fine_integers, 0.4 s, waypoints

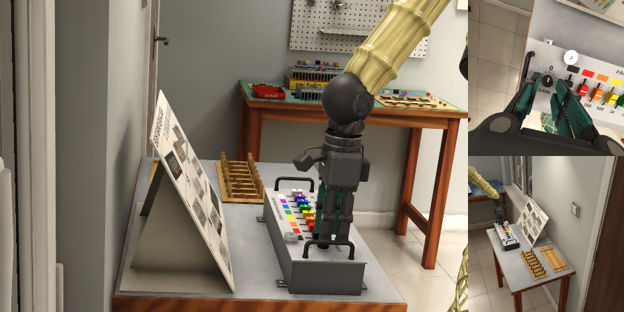R 748 -323 96, 0 0 -100, -81 -58 0, 30. Camera 1751 53 517, -83 -48 -28, -52 85 7
74840,-32338,9553,27938,-14320,67,2999

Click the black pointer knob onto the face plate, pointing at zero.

74835,-32353,7997,27932,-14366,93,3000
